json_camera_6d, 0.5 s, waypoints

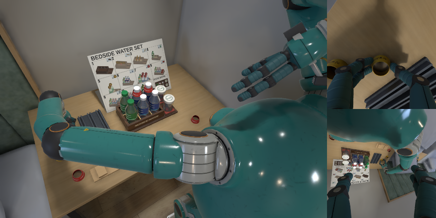R 186 -66 416, -69 41 60, -44 42 -80, 126, tips 0 -75 146, 12 74 147, -12 74 147. L -441 118 860, -9 65 76, 22 -73 65, 36, tips 0 27 145, 12 -26 146, -12 -28 147. Base. Camera 775, 9 -66 -75
{"right": {"position": [0.186, -0.066, 0.416], "rotation": [0.578, 0.809, 0.108, -0.437, 0.419, -0.796], "gripper": 0.126, "thumb": [0.000, -0.075, 0.146], "index": [0.012, 0.074, 0.147], "middle": [-0.012, 0.074, 0.147]}, "left": {"position": [-0.441, 0.118, 0.860], "rotation": [-0.973, -0.220, 0.075, 0.215, -0.729, 0.650], "gripper": 0.036, "thumb": [0.000, 0.027, 0.145], "index": [0.012, -0.026, 0.146], "middle": [-0.012, -0.028, 0.147]}, "base": [0.000, 0.000, 0.000]}

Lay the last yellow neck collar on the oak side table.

{"right": {"position": [0.186, -0.066, 0.415], "rotation": [0.578, 0.809, 0.108, -0.437, 0.419, -0.796], "gripper": 0.126, "thumb": [0.000, -0.075, 0.146], "index": [0.012, 0.074, 0.147], "middle": [-0.012, 0.074, 0.147]}, "left": {"position": [-0.434, 0.093, 0.835], "rotation": [-0.973, -0.218, 0.078, 0.215, -0.720, 0.659], "gripper": 0.052, "thumb": [0.000, 0.036, 0.145], "index": [0.012, -0.034, 0.147], "middle": [-0.012, -0.035, 0.147]}, "base": [0.000, 0.000, 0.000]}
